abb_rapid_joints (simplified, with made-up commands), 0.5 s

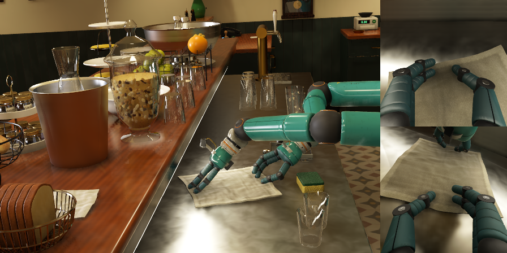R joints 106 52 -81 118 24 -67 161, 597 7 20, 78 32 -54, 49 -85 20, 32, tips 0 -25 145, 12 24 146, -12 24 146. L joints 122 29 -96 52 -120 62 -23, 800 84 20, 69 22 -69, 14 -98 -17, 32, tips 0 25 145, 12 -24 147, -12 -24 146. Torso joints 360. Camera 540 1584 638, 17 -95 -27, -99 -15 -6
T_ROB_R: MoveAbsJ [105.6,51.7,-81.0,117.9,24.2,-66.7,161.5], v10, fine, tool0;
T_ROB_R: g_MoveTo 31.7;
T_ROB_R: Set_thumb [0.0,-24.7,145.4];
T_ROB_R: Set_index [11.5,23.9,146.2];
T_ROB_R: Set_middle [-11.5,24.2,146.2];
T_ROB_L: MoveAbsJ [121.7,29.4,-96.4,51.6,-119.8,62.2,-22.9], v10, fine, tool0;
T_ROB_L: g_MoveTo 31.6;
T_ROB_L: Set_thumb [0.0,24.8,145.3];
T_ROB_L: Set_index [11.5,-23.8,146.6];
T_ROB_L: Set_middle [-11.5,-24.0,146.4];
Set_torso [359.8];

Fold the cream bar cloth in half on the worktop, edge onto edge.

T_ROB_R: MoveAbsJ [105.6,51.5,-81.1,117.7,24.3,-66.7,161.3], v10, fine, tool0;
T_ROB_R: g_MoveTo 18.9;
T_ROB_R: Set_thumb [0.0,-16.6,145.4];
T_ROB_R: Set_index [11.5,17.6,146.2];
T_ROB_R: Set_middle [-11.5,17.6,146.4];
T_ROB_L: MoveAbsJ [121.6,29.2,-96.5,51.2,-119.6,62.2,-23.3], v10, fine, tool0;
T_ROB_L: g_MoveTo 18.0;
T_ROB_L: Set_thumb [0.0,16.6,145.8];
T_ROB_L: Set_index [11.5,-15.8,146.6];
T_ROB_L: Set_middle [-11.5,-17.5,146.6];
